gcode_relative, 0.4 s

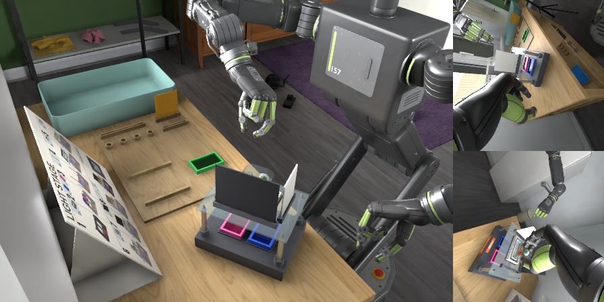R 451 26 1035, 36 19 -91, -35 93 5, 19, tips 15 30 124, 24 64 125, 7 64 125, -10 40 65, -21 39 59. L 424 363 934, 52 4 -86, -8 100 0, 12, tips 15 -27 124, 15 -66 125, 7 -43 74, -10 -40 66, -21 -39 60. Base. Camera 948 610 1567, -47 -64 -62, -81 59 1

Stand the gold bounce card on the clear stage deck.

T1 G91 G1 X-6.5 Y-88.6 Z-17.5 A-0.5 B-0.1 C-4.4 S18.7
T2 G91 G1 X0.0 Y0.0 Z0.0 A0.0 B0.0 C0.0 S12.6
